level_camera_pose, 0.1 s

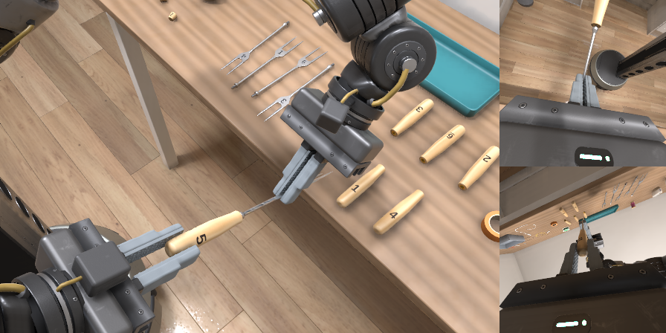R -97 439 189, 65 47 60, -61 -14 78, 19. L 20 516 295, -55 73 -41, -65 -7 76, 3. Camera 664, -5 84 54, 100 5 0
R476610297565547560439486578019 L505629324445573459435493576003

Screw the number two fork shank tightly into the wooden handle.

R476610297565547559470444577000 L505629324456573447429508570000
